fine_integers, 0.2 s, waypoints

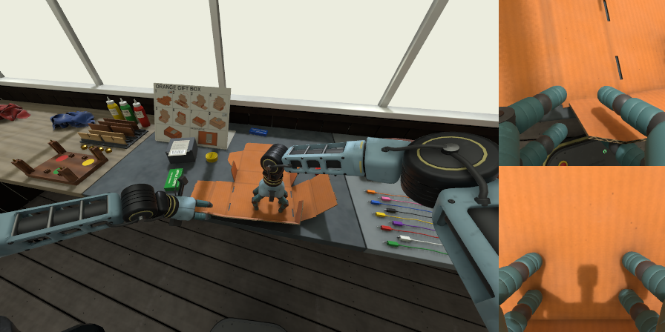R 489 -28 17, 1 0 -100, 0 -100 0, 66, tips 19 -41 131, 19 42 131, -19 42 131, -19 -45 131. L 425 195 41, 46 -38 -80, -19 -93 33, 25, tips 19 21 131, 19 -21 131, -19 -21 131, -19 20 131. Base. Head 6 43. Camera 131 10 537, 73 7 -68, 10 -99 0
48923,-2782,1689,-31412,48,-113,6614,1852,-4070,13119,1857,4163,13121,-1857,4160,13090,-1857,-4461,13111,42472,19509,4144,26711,-1414,7055,2487,1876,2056,13131,1857,-2051,13147,-1857,-2085,13080,-1857,2047,13095,0,0,0,1001,7493

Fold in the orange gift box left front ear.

48789,-2925,503,-31407,47,159,5114,1852,-3695,13110,1857,3472,13116,-1857,3504,13091,-1857,-3737,13099,46407,17336,7067,26654,-1437,6978,2489,1875,2046,13064,1857,-2046,13152,-1857,-2013,13131,-1857,2104,13084,-1,4,10,859,7523
